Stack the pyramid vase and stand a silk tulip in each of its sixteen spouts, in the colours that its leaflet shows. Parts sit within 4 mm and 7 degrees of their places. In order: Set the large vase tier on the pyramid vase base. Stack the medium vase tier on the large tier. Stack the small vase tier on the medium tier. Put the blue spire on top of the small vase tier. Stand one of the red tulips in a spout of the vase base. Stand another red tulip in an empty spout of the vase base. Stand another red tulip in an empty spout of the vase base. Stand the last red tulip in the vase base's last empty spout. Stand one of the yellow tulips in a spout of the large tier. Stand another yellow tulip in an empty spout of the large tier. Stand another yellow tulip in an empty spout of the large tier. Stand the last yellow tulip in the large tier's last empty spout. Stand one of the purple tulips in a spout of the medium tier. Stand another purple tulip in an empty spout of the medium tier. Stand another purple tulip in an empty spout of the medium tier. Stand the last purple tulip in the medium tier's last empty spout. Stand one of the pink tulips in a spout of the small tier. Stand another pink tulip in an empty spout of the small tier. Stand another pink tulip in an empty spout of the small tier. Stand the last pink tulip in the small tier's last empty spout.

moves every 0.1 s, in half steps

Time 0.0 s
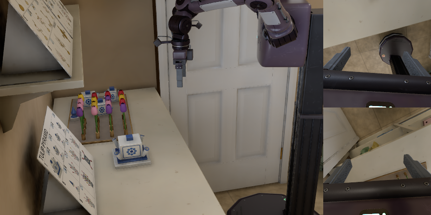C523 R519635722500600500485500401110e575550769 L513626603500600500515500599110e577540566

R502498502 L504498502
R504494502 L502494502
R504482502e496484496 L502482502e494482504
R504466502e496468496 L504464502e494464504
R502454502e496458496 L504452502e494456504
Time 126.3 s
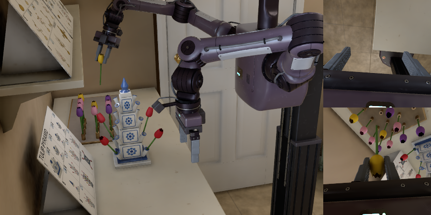C523 R425625680466591475591526469029e522575699 L513641495500600500479500598110e586556482

R551482482520430507500e518474505
R553488478518430507500e516478506
R557492476516430508500e516486510
R559496472516430508500e516490510
R561502470516430510500
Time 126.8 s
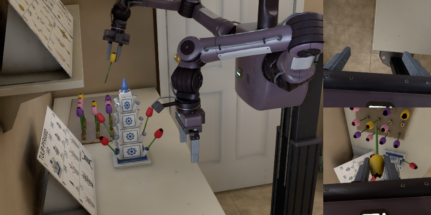C523 R440623674476593472587533537029e529570703 L513641495500600500479500598110e586556482

R563508468514428508500
R565512464512428508500
R565518460510430508500
R567522456510428508500
R569528452508428508500e510502508
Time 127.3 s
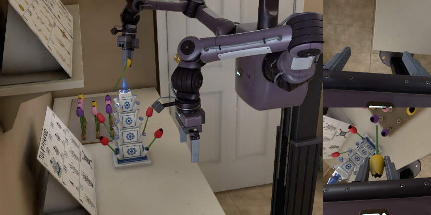C523 R457629663489595471539531587029e534572708 L513641495500600500479500598110e586556482

R568534450506428508500e510502508
R566540446504428508500e502508506
R564546444502430508500e498506502
R558550446500432506500
R550548450500438506500
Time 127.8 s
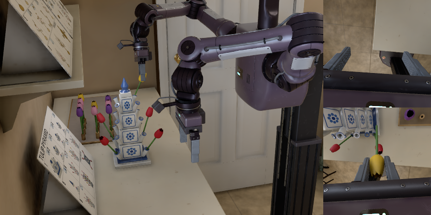C523 R474641648502596471474529592029e536573710 L513641495500600500479500598110e586556482

R535538461498450506500
R519526473498462504500
R510516486498476502500
R506508494498490500500
R502502498498496500500
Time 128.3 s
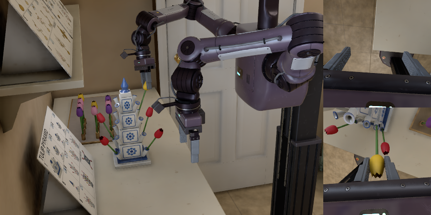C523 R478647643508595471450529582029e533574708 L513641495500600500479500598110e586556482

hold
hold
hold
R508504502
R514510504500498498500
R516516504
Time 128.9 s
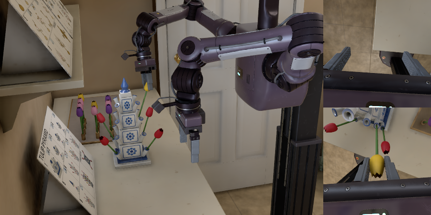C523 R479649643509595471449529581029e533575709 L513641495500600500479500598110e586556482

R512518500498498498500
R504520496
R498524492
R494526486
R494526484
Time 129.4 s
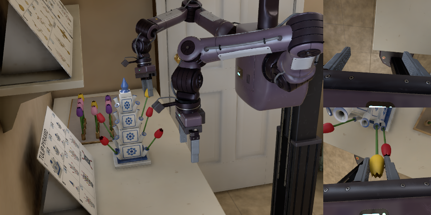C523 R479656641510595470449531580029e531576708 L513641495500600500479500598110e586556482

R492524486e478512487
R494524488e478520489
R496520490
R498512494
hold
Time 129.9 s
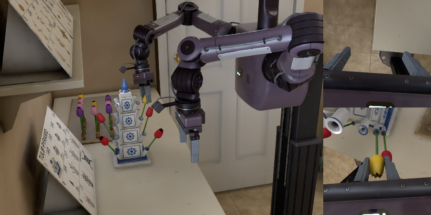C523 R477661638510595470449530580029e527579706 L513641495500600500479500598110e586556482

hold
hold
hold
R502500500500500500518
hold
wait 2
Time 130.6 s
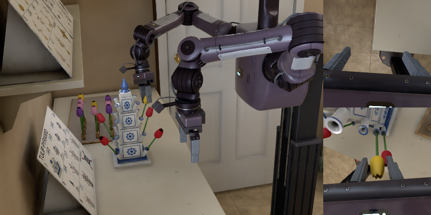C523 R477661638509595470449530580046e527579706 L513641495500600500479500598110e586556482

hold
hold
R502490502
R500476508
R498458514
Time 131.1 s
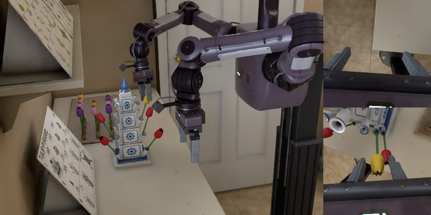C523 R476658639509595470449530580047e528579706 L513641495500600500479500598110e586556482

R497442520502502500500
R491444522506510504500
R483460525512522512500
R471480531519534521500
R453498539523546531500
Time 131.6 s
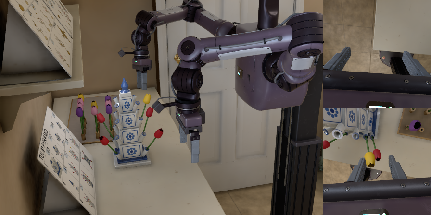C523 R470647647492598480464516592047e532576708 L513641495500600500479500598110e586556482

R444512550523554537500
R438522560521556543500e506508508
R438532574517556547500e510516514
R443538586514554552500e515534522
R455544595510548552500e521566531
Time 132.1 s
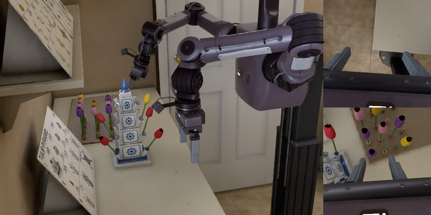C523 R453656666449586512514495599047e535581712 L513641495500600500479500598110e586556482

R467546601505542548500e535580539
R479544597503532540500e545566537
R490536578503522528500e545548527
R500526552503512518500e533530519
R501516526e518512507
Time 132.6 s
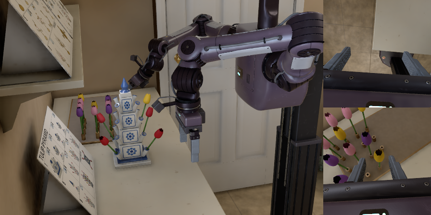C523 R449666686433569527537500593047e547597721 L513641496500600500479500598110e586556482

R498508510e504504502
Re496500500
R502500500
hold
hold
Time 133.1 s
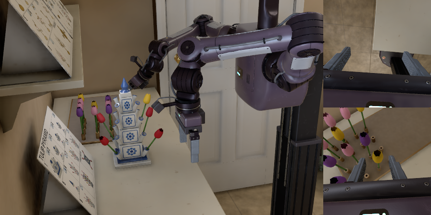C523 R449666687432569527537500593047e548598722 L513641495500600500479500598110e586556482

R496512502
R486528506500500502500
R476544509
R474548511500500500479e474508489
R480536509
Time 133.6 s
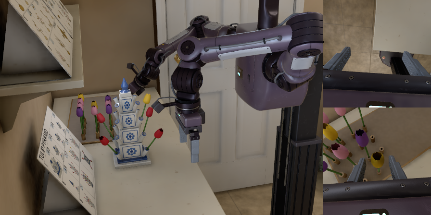C523 R443676689432568527537500593047e544598720 L513641495500600500479500598110e586556482

R492520504
R498504502
hold
hold
hold
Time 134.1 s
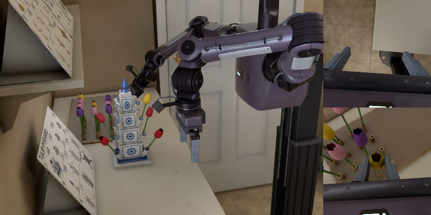C523 R442678690432568527537500593029e543599719 L513641495500600500479500598110e586556482

hold
hold
hold
R504484498
R504466498
R502438500
